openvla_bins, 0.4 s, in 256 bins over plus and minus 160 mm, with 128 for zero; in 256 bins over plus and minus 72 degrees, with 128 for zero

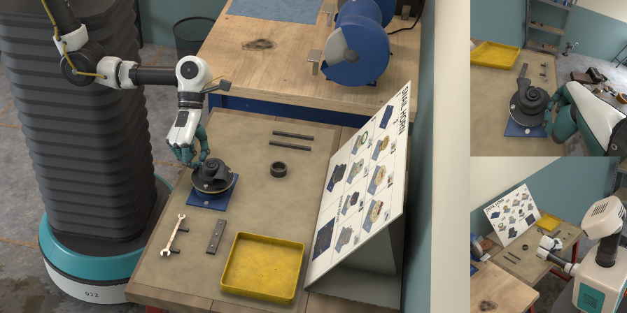R -83 22 1449, 31 83 46, -54 55 -64, 0, tips 18 36 106, 19 54 109, 6 44 67, -10 41 60, -21 40 54. Base. Camera 1010, 0 -76 -65

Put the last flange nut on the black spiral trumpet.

128 131 130 128 128 128 0 128 128 128 128 128 128 128 128 128 128 128 128 128 128 128 128 128 128
